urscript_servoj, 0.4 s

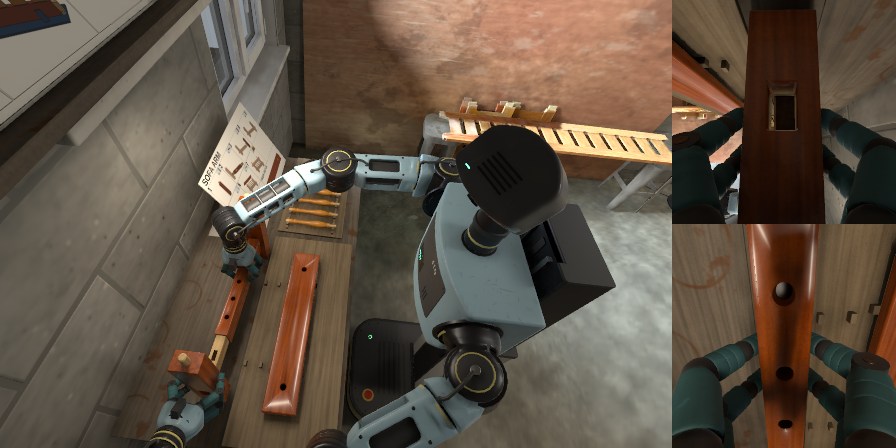R joints 91 5 -104 48 -78 79 42, 593 -47 896, -1 4 -100, -100 2 1, 25, tips 18 -20 130, 19 21 131, -19 21 130, -19 -20 130. L joints 72 37 -68 34 -54 92 -9, 595 257 932, -2 -81 -59, 100 -3 1, 53, tips 19 33 130, 19 -36 131, -19 -36 131, -19 34 131. Torso joints 678. Base. Camera 323 381 1742, 2 -60 -80, -99 -10 5
servoj([1.5861, 0.0955, -1.8116, 0.8311, -1.3587, 1.3783, 0.7277]) # right
rq_move(197) # right
set_thumb([0.018, -0.020, 0.130]) # right
set_index([0.019, 0.021, 0.131]) # right
set_middle([-0.019, 0.021, 0.130]) # right
set_ring([-0.019, -0.020, 0.130]) # right
servoj([1.2547, 0.6444, -1.1789, 0.5876, -0.9395, 1.5985, -0.1589]) # left
rq_move(134) # left
set_thumb([0.019, 0.033, 0.130]) # left
set_index([0.019, -0.036, 0.131]) # left
set_middle([-0.019, -0.036, 0.131]) # left
set_ring([-0.019, 0.034, 0.131]) # left
set_torso([0.678])
set_base([0.000, 0.000, 0.0000])

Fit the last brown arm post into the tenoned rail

servoj([1.5891, 0.1007, -1.8093, 0.8388, -1.3569, 1.3791, 0.7273]) # right
rq_move(231) # right
set_thumb([0.018, 0.002, 0.121]) # right
set_index([0.019, -0.017, 0.110]) # right
set_middle([-0.019, -0.014, 0.111]) # right
set_ring([-0.019, 0.014, 0.111]) # right
servoj([1.2496, 0.6446, -1.1786, 0.6240, -0.9405, 1.5753, -0.1380]) # left
rq_move(168) # left
set_thumb([0.019, 0.009, 0.124]) # left
set_index([0.019, 0.005, 0.116]) # left
set_middle([-0.019, -0.002, 0.121]) # left
set_ring([-0.019, -0.003, 0.118]) # left
set_base([0.000, 0.000, 0.0002])
